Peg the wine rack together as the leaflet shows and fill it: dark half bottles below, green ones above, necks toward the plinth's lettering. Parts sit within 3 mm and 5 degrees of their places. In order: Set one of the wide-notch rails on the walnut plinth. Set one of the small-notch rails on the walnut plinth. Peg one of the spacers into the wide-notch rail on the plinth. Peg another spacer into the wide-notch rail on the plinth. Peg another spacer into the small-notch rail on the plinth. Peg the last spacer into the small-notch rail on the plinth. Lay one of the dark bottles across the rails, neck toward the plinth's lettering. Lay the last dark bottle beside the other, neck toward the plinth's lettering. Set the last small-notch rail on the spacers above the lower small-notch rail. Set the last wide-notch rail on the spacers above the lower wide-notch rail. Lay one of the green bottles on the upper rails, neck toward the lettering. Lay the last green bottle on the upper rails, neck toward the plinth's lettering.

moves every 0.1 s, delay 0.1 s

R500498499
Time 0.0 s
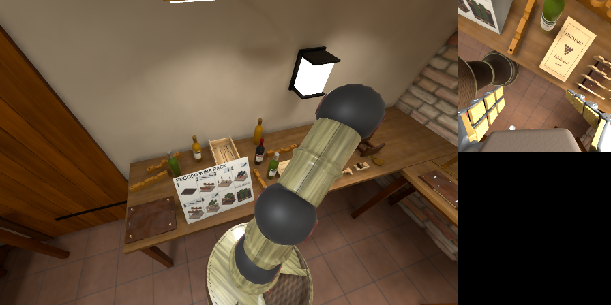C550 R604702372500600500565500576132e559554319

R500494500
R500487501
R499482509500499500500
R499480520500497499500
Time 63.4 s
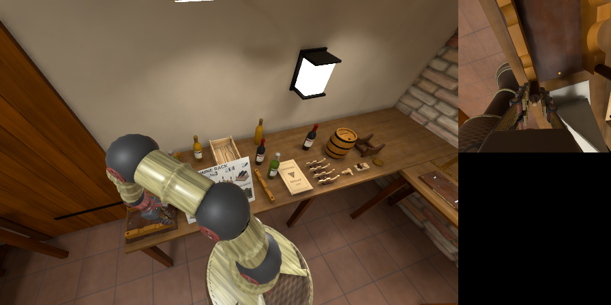C550 R423737335526597501495500600021e452579311

hold
hold
hold
R502491500
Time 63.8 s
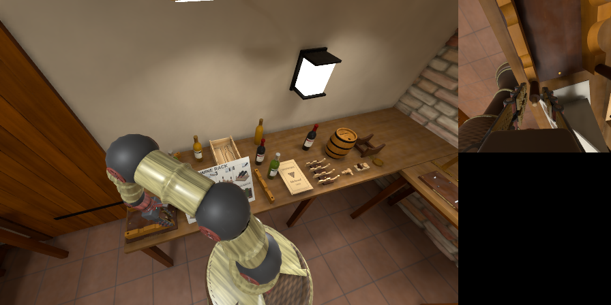C550 R423737335526597501495500600037e452579311

R502482500
R501472501
R502465502
R505456506
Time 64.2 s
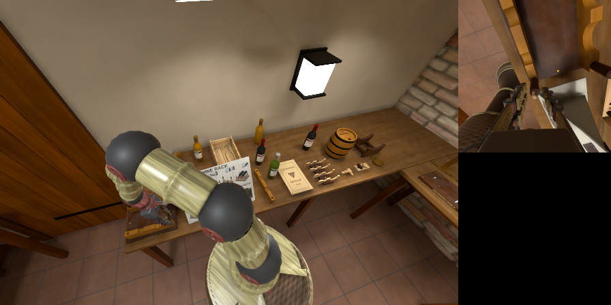C550 R424731335526597501495500600037e455575309

R509450511500501501500
R515447519500502501500
R519446526500503502500
R522449533500503503500
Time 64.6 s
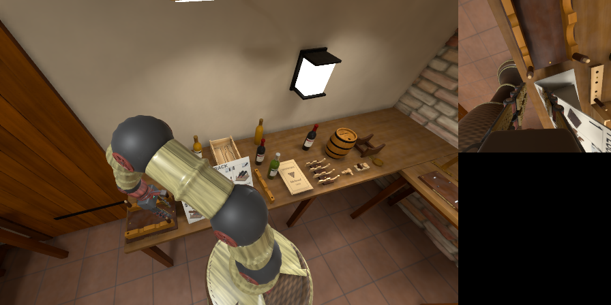C550 R427712339524597501496500600037e466562307

R525453538501504503500
R526457543501504503500
R526461545501504503500
R525466549500504503500
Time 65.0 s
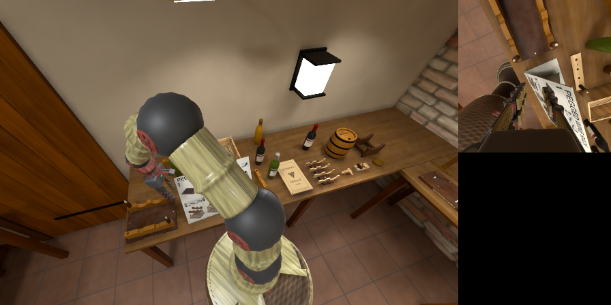C550 R435693354519598501502499600037e481551308

R524472553500504503500
R522482557501504503500
R520492560501504503500
R520507558501504503500
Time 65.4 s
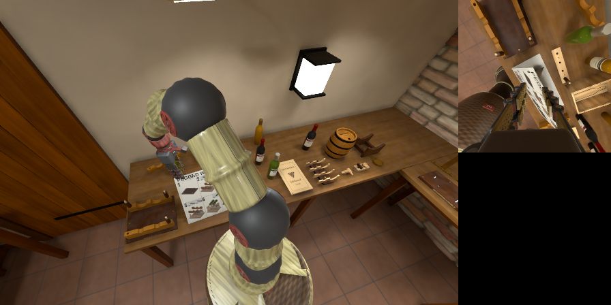C550 R444681375514599500507499600037e489548314

R521521555501504504500
R524533548502504504500
R526539542502504504500
R528544535502504504500
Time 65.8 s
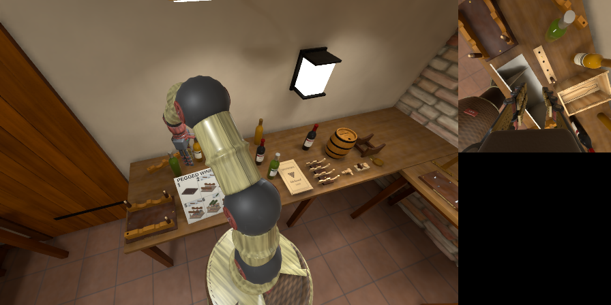C550 R453688398508600499513500599037e491555327

R529547530502504504500
R528549525502504504500
R525550521502504503500
R519547516501503502500
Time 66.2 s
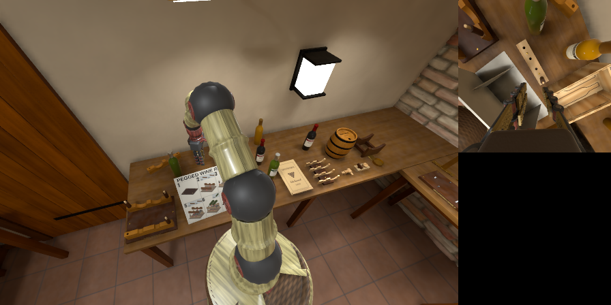C550 R464707411503600499519500598037e493566342

R514542510501502502500
R508536505
R505530501
R502522499
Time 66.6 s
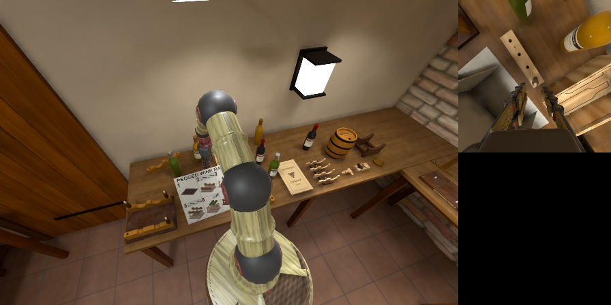C550 R470725417500600499522501597037e495578351

R501515498
R500506499
R500501498
hold
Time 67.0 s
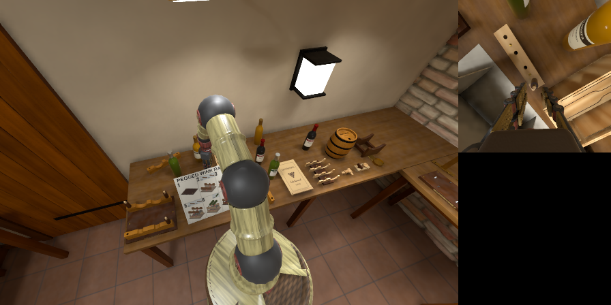C550 R471733417500600500522500598037e494583354

hold
hold
hold
R499499498
R499498497
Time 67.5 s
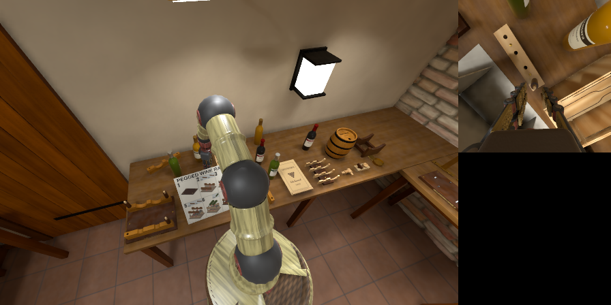C550 R471733417500600500522500598037e494583354

hold
hold
hold
R500506499
R499514500501500500500
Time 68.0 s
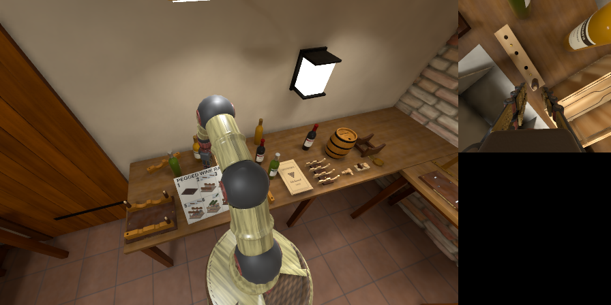C550 R471733417500600500522500598037e494582354

R499522499
R499525499
R500526498
R500522499501500500464
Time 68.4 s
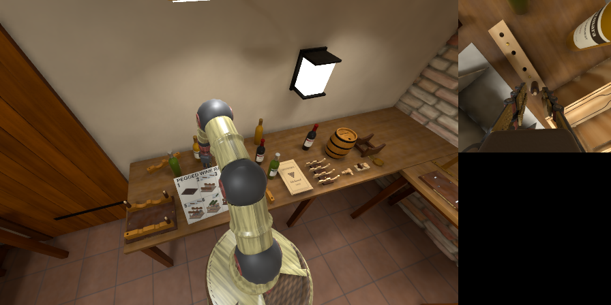C550 R470742417500600501522499598037e492589357

R500515499
R501509498
hold
hold
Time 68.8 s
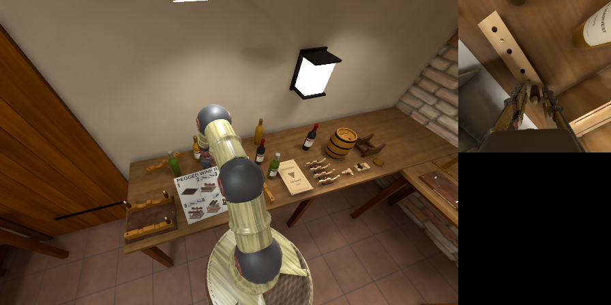C550 R470749417500600501522499598034e491594359

R500498499
hold
hold
R500491499
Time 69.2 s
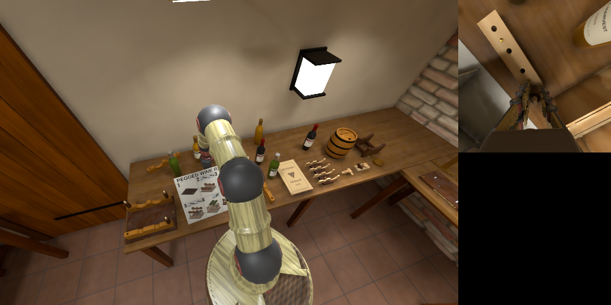C550 R470750417500600501522499598020e491594360

R499482498
R495473496
R489469491
R476468486
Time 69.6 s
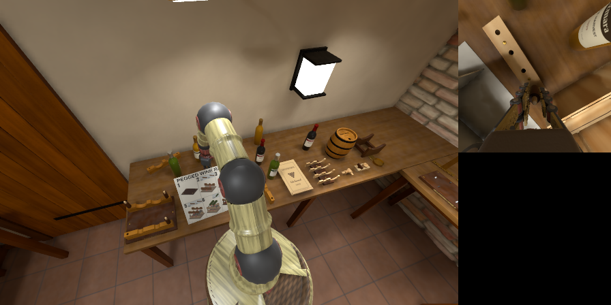C550 R470744416500600501522499597020e492590357

R465469480
R455470474499499500500
R450470471499498500500
R448471469499497500500
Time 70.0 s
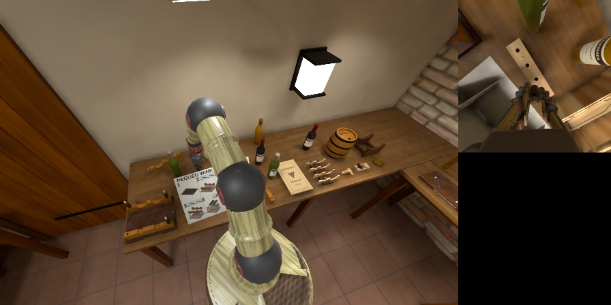C550 R456732409500600502522498598020e486581349

R448472469499496500500
R448473468499496501500
R448474467500496501500
R448474465500496501500
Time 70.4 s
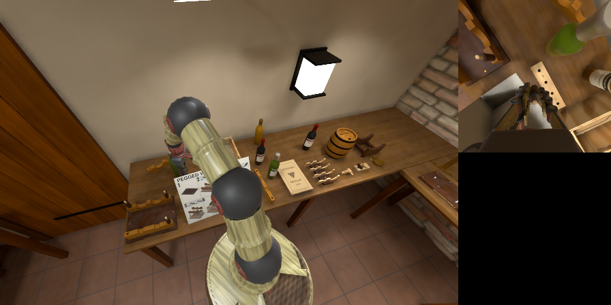C550 R435721397501600501517499599020e477574339

R450476462499496501500
R453480457499496501500
R458485453499496500500
R463493447499496500500
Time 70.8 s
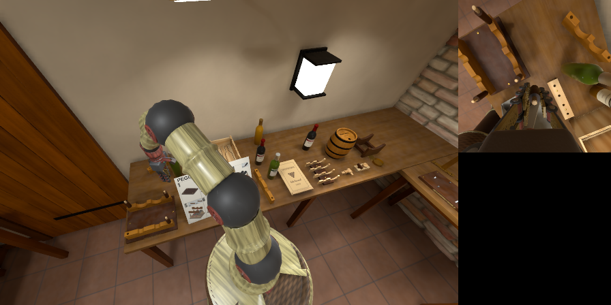C550 R414711382500600501511499599020e469569327

R466500444499496501500
R467505443499496501500
R467508444499496501500
R467511445499495500500
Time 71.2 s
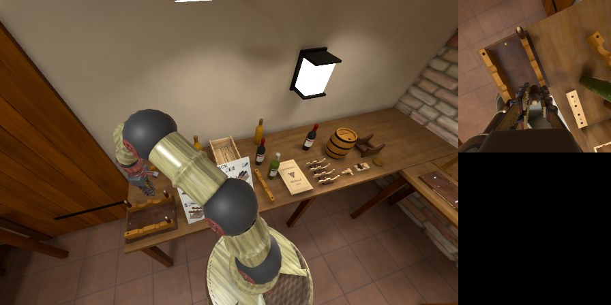C550 R399711360500600501506499600020e462568316

R466512446499495501500
R466513448499496501500
R468515450500497501500
R472517456500497501500
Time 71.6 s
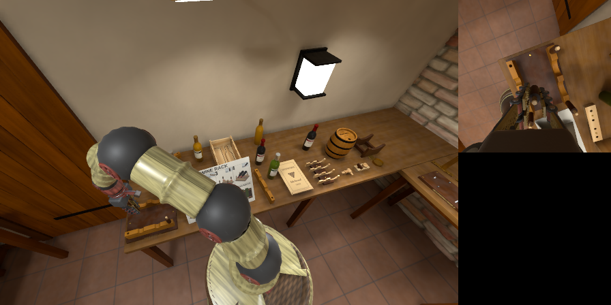C550 R385716337500600501499499600020e453572306

R476519463
R483521473499499501500
R489522483
R496519492
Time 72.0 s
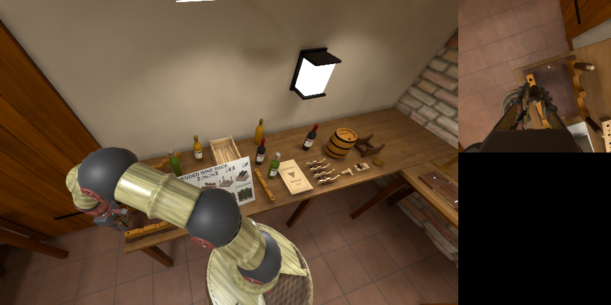C550 R374724322500600501497499600020e444579299

R500514498
R502507500
R502501500
hold
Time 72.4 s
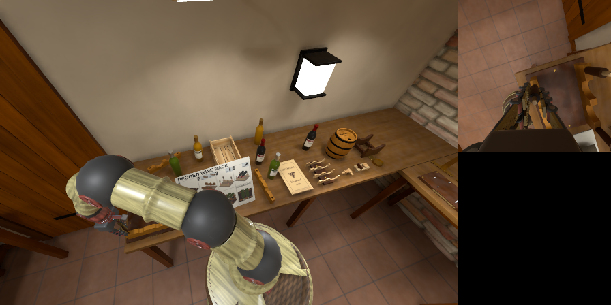C550 R373731319500600501496499600020e441583299

hold
hold
hold
R502498501
R503498502
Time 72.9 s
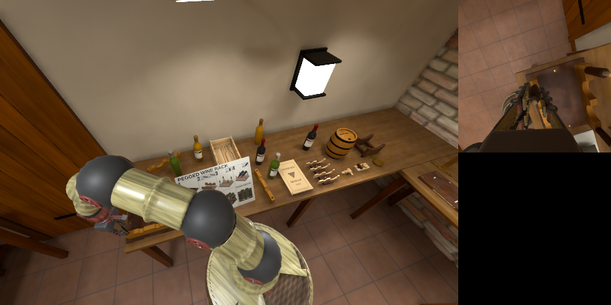C550 R373731319500600501496499600020e441583299

hold
hold
hold
R502499500
R502501500
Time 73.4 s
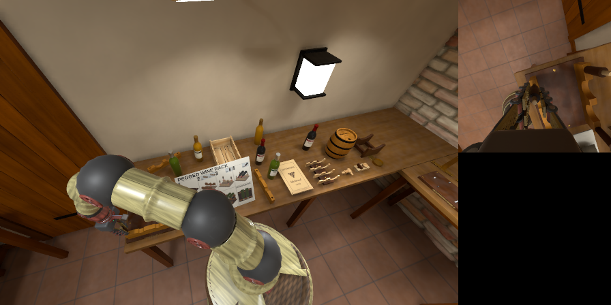C550 R373731320500600501496499600020e441583299

R502503500
R502504500
R502504500
R502504500
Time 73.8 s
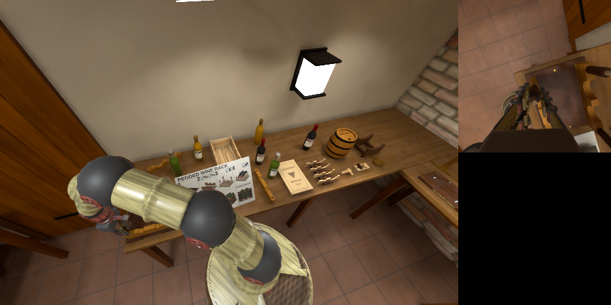C550 R374733320500600501496499600020e441584299

R501504500
R501505500
R501508500
R501499500
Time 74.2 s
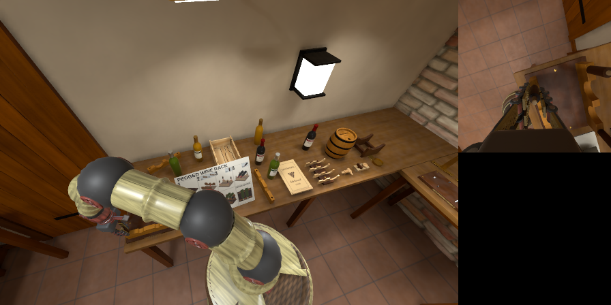C550 R372733320500600501496499600020e439585300

hold
hold
hold
hold
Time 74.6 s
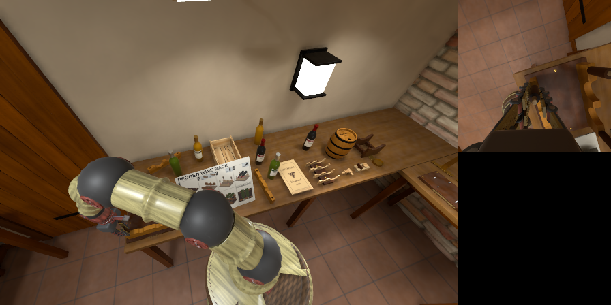C550 R374734320500600501496499600020e441585299

hold
hold
R501500501
R501502501
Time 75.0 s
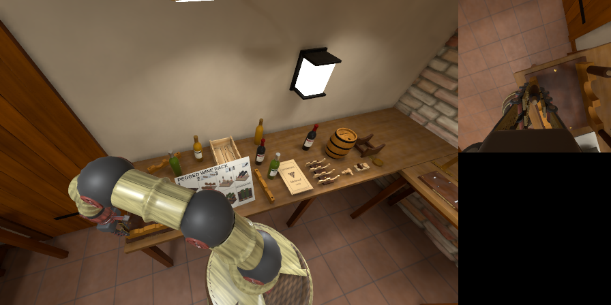C550 R373734320500600501496499600020e440585299

R502503500
hold
R502499500
R502500500
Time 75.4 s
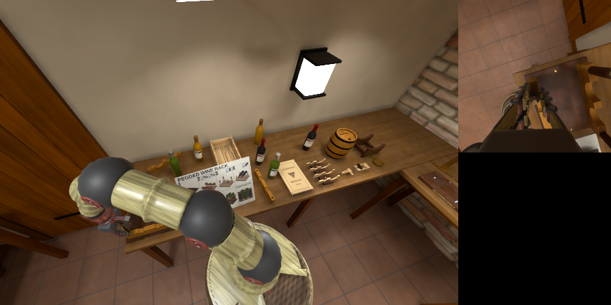C550 R374735320499600501496499600020e440586299

R502501500
R502502500
R502503500
R502503500
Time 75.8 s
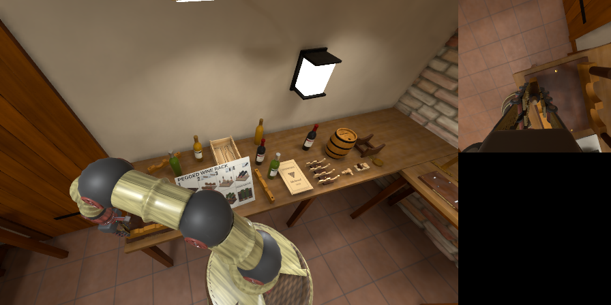C550 R373736320499600501496499600020e440587300

R502502500
R502501500
R502501500
R502502500
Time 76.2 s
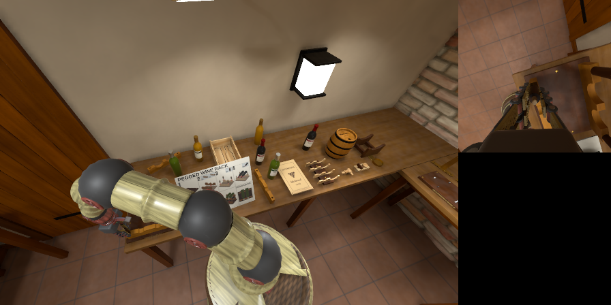C550 R373737320499600501496499600020e439588300

hold
hold
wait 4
R502502499
R501501499
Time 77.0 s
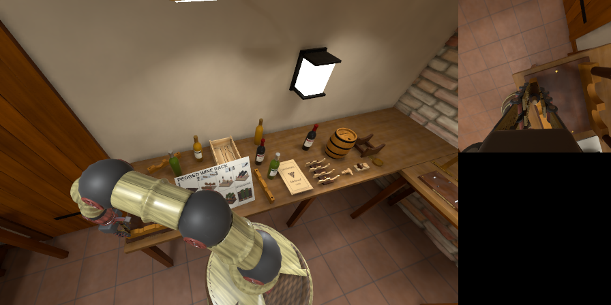C550 R373737320499600501496499600020e438588300

R501501500
R501501501
hold
R502501501
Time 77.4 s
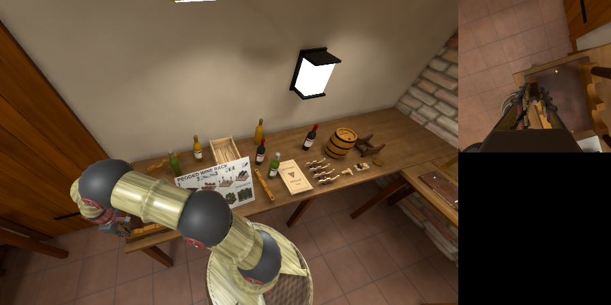C550 R373737320500600500496499600020e438588300

R503501501500500500500
hold
R504501501
R504501500
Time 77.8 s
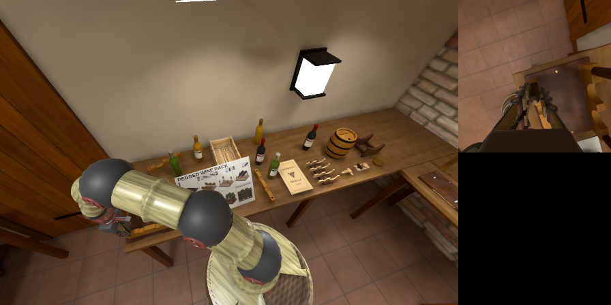C550 R373737320499600500496500600020e439588300

R505501498
hold
R504501498
R504502498
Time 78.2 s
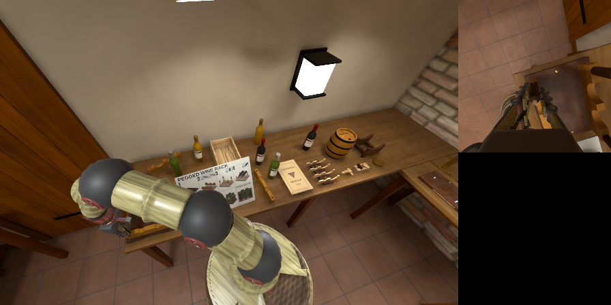C550 R374737320499600501496499600020e439587300

R504502497
R503502497
R502503497
hold
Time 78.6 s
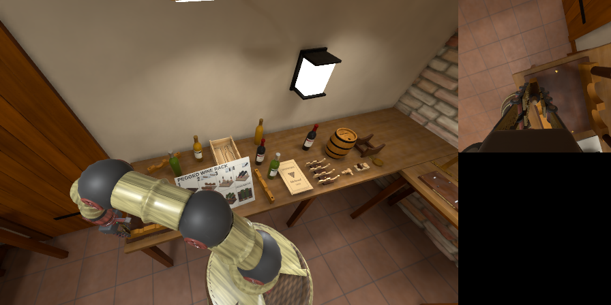C550 R373737319499600501496499600020e439587299

R501502498
R500502498
R499502499
hold
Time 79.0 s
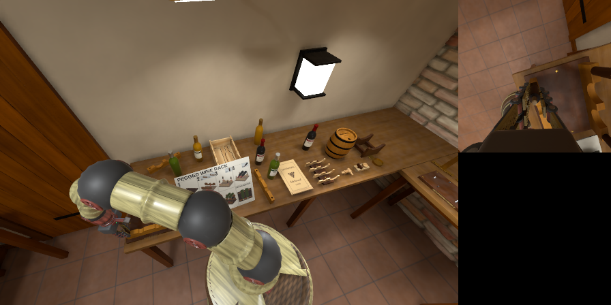C550 R373737319500600501496499600020e438588299

R500502500
R501502501
R502501502
R502501502
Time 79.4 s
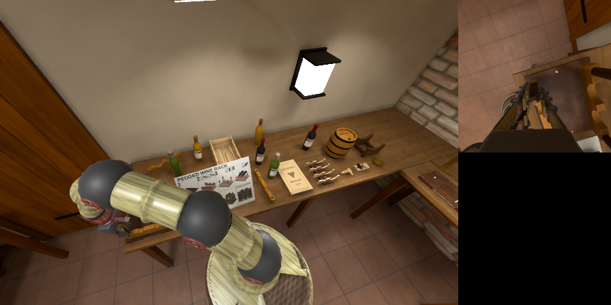C550 R372737320500600500496500600020e438588300

R503501503
R504501503
R505501503
R506501501
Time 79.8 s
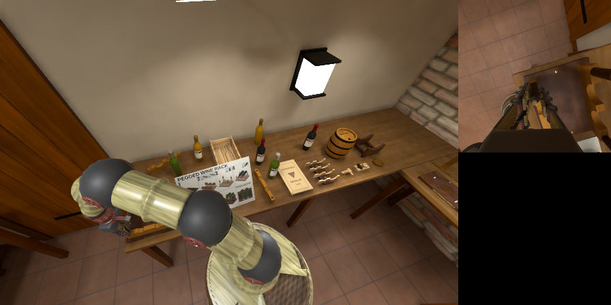C550 R373737321499600500496500600020e439588301

R507501500
R507501500
R508501499
R508502498
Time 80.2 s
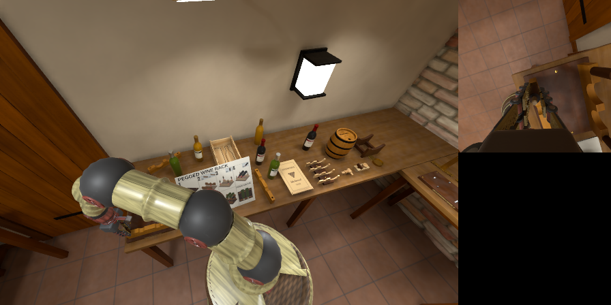C550 R374737321498600500496500600020e440587301

hold
R507503498
R506503498
R504503498
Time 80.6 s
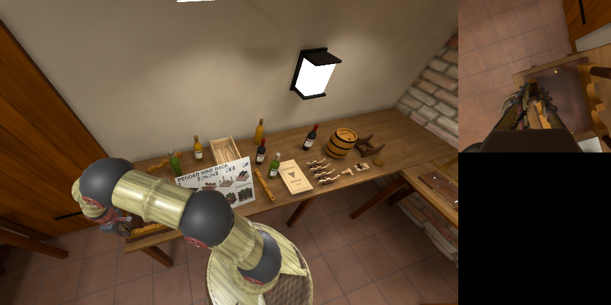C550 R374737320498600501496499600020e440587300

R503503498
R502504498
R501503499
hold
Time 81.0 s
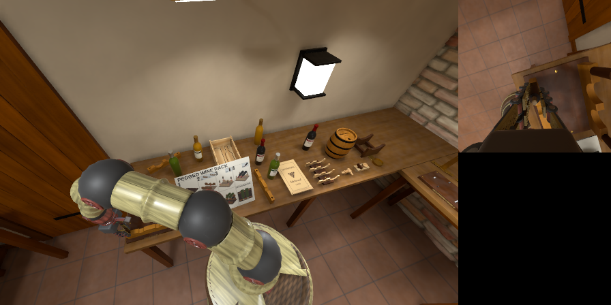C550 R373737320499600501496499600020e438588300

hold
R501502498
R502502497
R502501496
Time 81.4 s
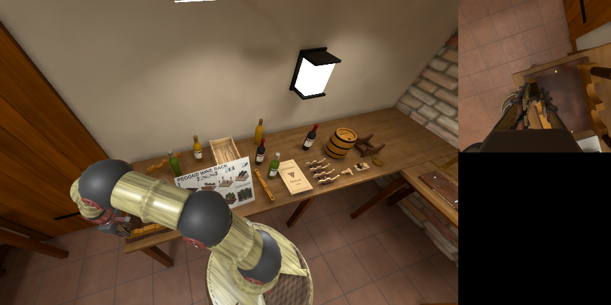C550 R372737320500600501496499600020e438588300

R501501496
hold
R502501498
R501501498
R500501497
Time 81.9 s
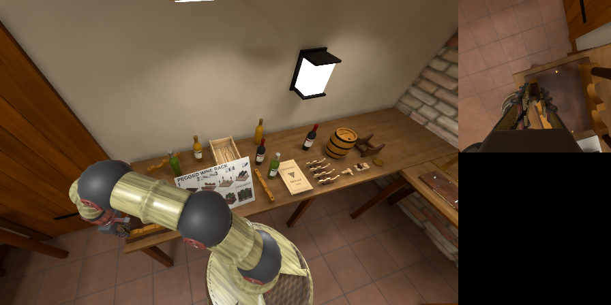C550 R372737319500600501496499600020e438588299

R499501497
hold
R498501497
R497501498
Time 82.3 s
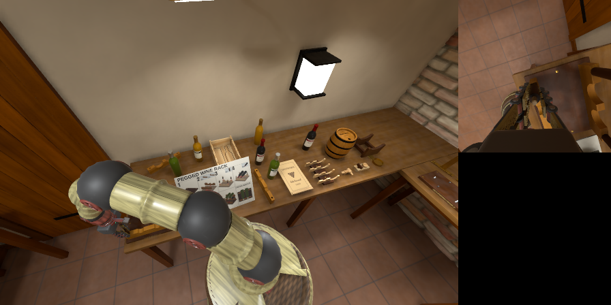C550 R372737319500600501496499600020e437588299

hold
R497501499
R499501500500500501500
R501498500500500500500
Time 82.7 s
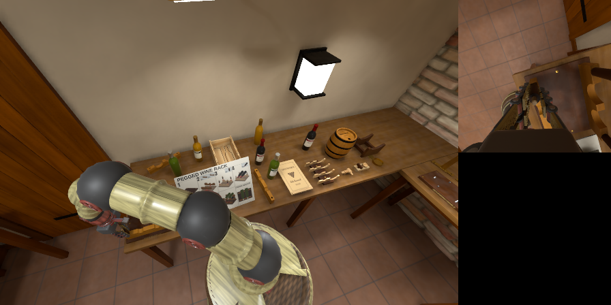C550 R371737319501600501496499600020e436589299

hold
hold
hold
hold
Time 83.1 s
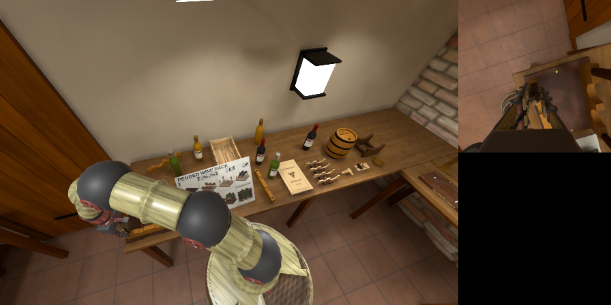C550 R373737319502600501496499600020e438589299

R501498499500500501516
hold
hold
hold
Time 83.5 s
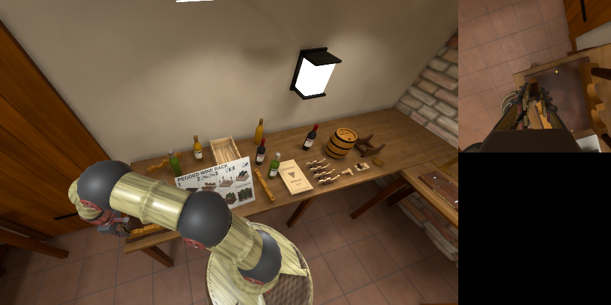C550 R373737319501600501496499600020e438588299

hold
R501498500
hold
hold
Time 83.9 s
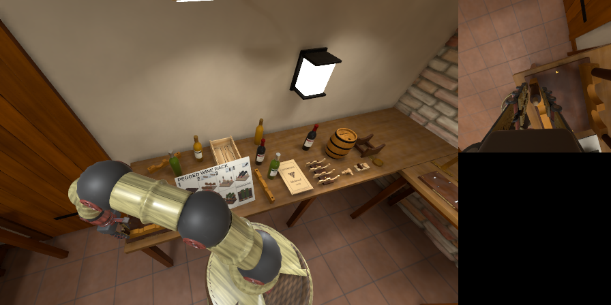C550 R373737319501600501496499600036e438588299

hold
hold
R501490500
R502481500
R503469501
